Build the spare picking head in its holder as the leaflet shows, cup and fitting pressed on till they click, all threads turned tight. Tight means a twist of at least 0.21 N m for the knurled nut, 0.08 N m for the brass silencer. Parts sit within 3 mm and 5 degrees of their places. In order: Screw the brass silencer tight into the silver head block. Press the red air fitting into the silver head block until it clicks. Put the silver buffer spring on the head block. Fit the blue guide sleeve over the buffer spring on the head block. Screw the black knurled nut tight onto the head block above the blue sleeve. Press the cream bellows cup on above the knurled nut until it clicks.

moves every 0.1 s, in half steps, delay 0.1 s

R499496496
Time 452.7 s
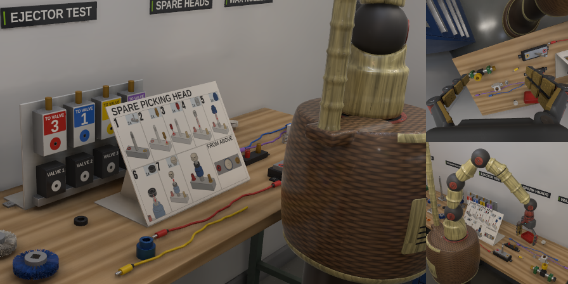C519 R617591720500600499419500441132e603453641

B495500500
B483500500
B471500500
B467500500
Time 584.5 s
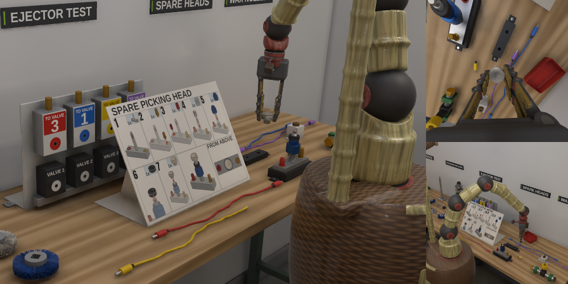C519 R554639720499600501402499522034e581502647

R542466403498492498500
R542466401498492498500
R541468405498490500500
R539472409498490500500
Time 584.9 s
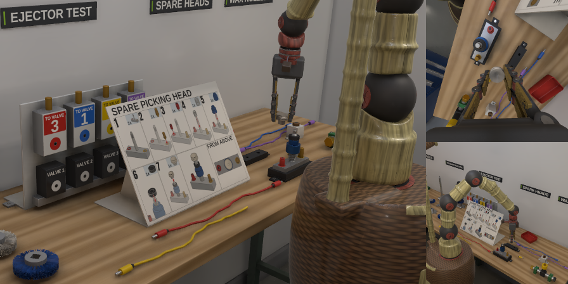C519 R564632697499600501401499514034e589489625

R535478422498492498500
R526484442498492498500
R517494463
R508502483
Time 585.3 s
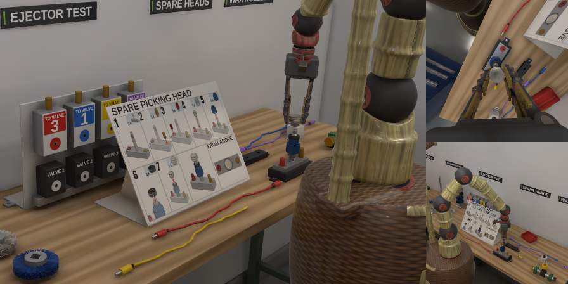C519 R569629684499600500400499509034e593485615

R503502495
hold
hold
hold
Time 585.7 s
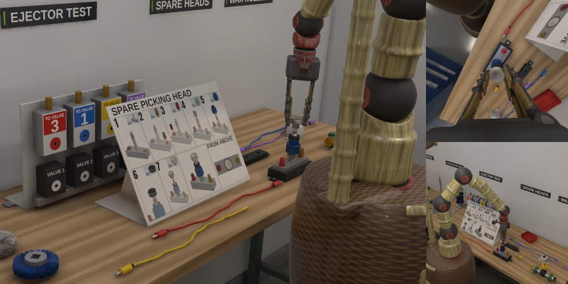C519 R570630683500600499400500509034e593485614

hold
hold
R502498500500498500500
hold
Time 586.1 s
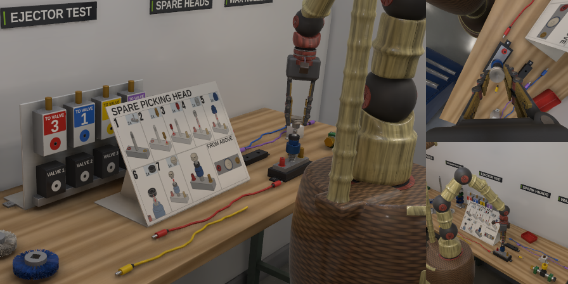C519 R570630683499600500400500508034e593485614

R500500498
R500504498
R500506498
R502508498
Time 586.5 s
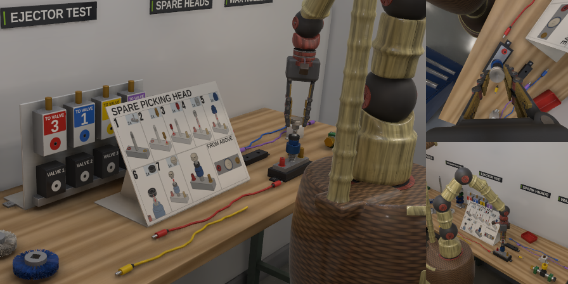C519 R570631683500600500400500508034e593485615

R502508498
R502508498
R502510498
R502510498
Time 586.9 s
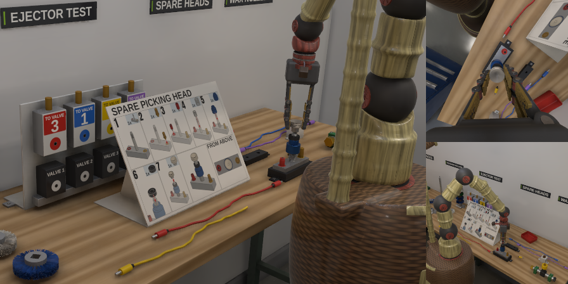C519 R570633683499600500400499508034e592486616

R502506498
hold
hold
R502508498
R502512498
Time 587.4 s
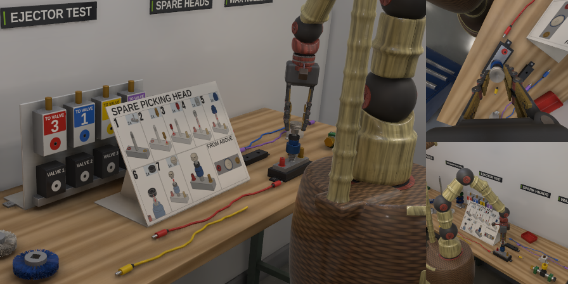C519 R570634683499600500400499508034e592487617

R502518498
R502522498
R504524497
R503526495
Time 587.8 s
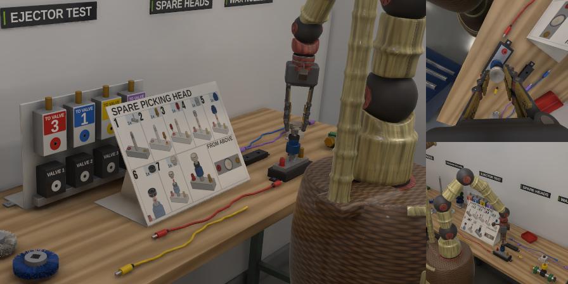C519 R570634683500600500400500508034e592487618

hold
hold
R503518495
R503508495
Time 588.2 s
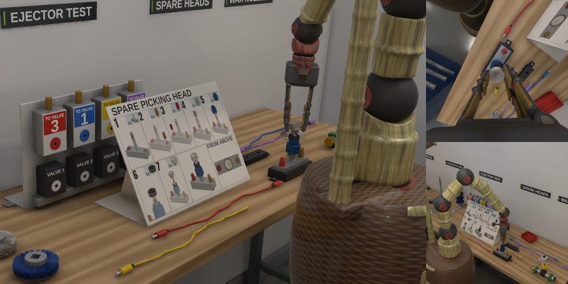C519 R570634683500600500400500508034e592487618

R503502495
R503496495
R503494495
hold
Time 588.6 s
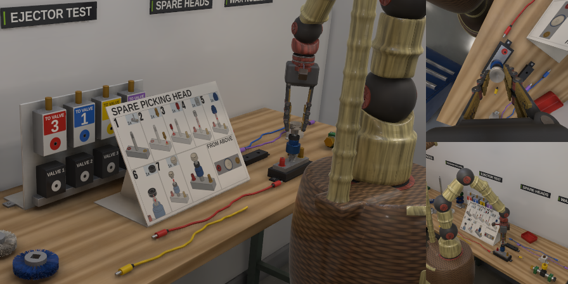C519 R570634683500600500400500508034e592487617

hold
hold
R502496498500500500500
hold
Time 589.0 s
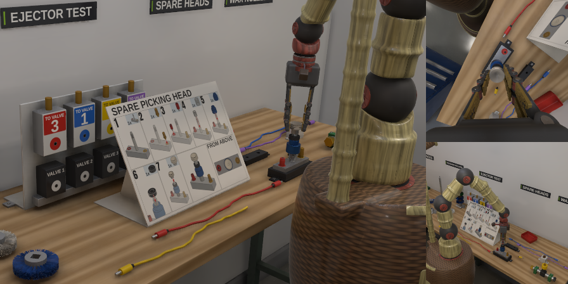C519 R570634683499600500400499508034e592486616

hold
hold
R502498498500500500500
hold
hold
hold
R502498498500500500526
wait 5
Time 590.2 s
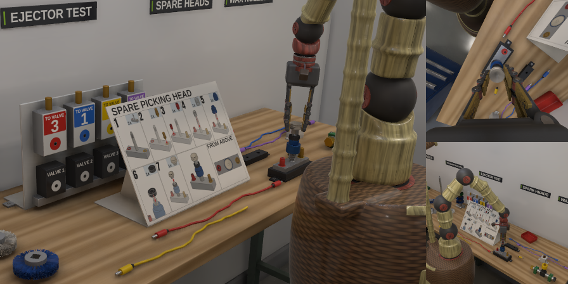C519 R570634683499600500400499508036e592486616

hold
R500496500
hold
R502488498
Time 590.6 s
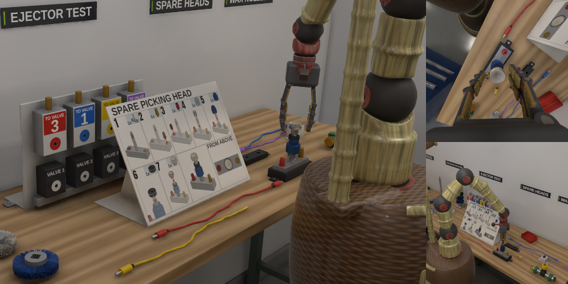C519 R570634683499600500400499508060e592487616

R502474498500502498500
R502454498
R502440498498500500500
R502432498
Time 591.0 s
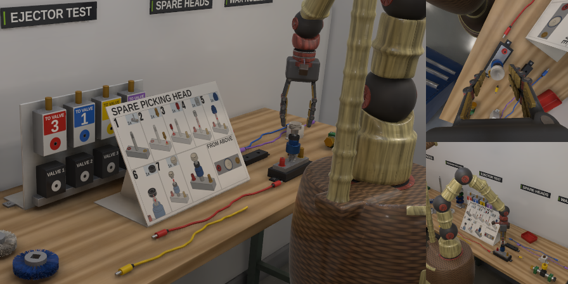C519 R570628683500600500400500508060e594484611

R502434498
R500446500
R500460500
R502478500
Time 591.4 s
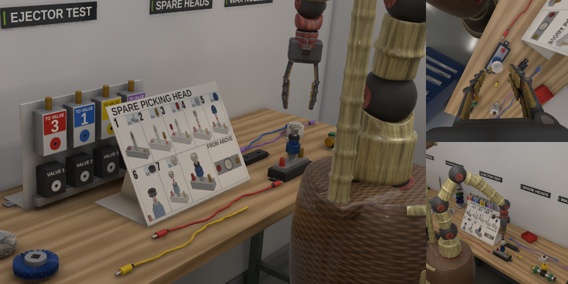C519 R570616683499600499400499508060e596481606

hold
R502502498
hold
hold
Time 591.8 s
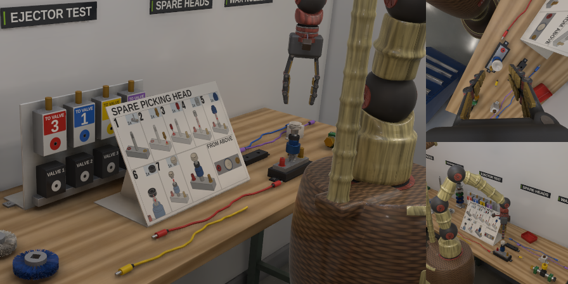C519 R570614683500600499400500508060e596481605

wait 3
R502498500
R502498502
hold
hold
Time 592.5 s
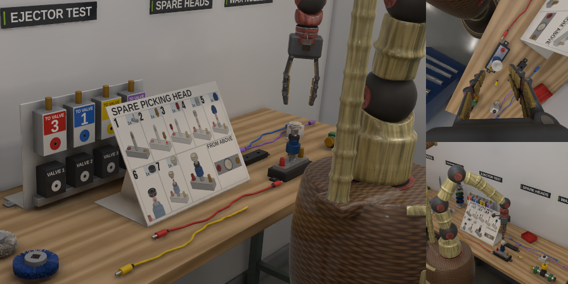C519 R570614683500600499400500508060e596481605

hold
hold
hold
hold
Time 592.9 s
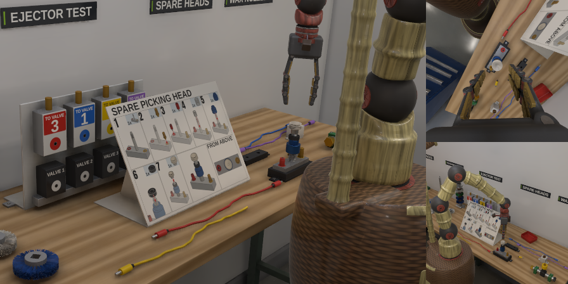C519 R570614683500600499400500508060e596481605

hold
hold
hold
hold
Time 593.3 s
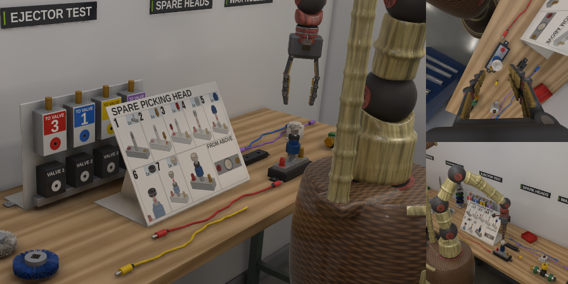C519 R570614683500600499400500508060e596481605

done
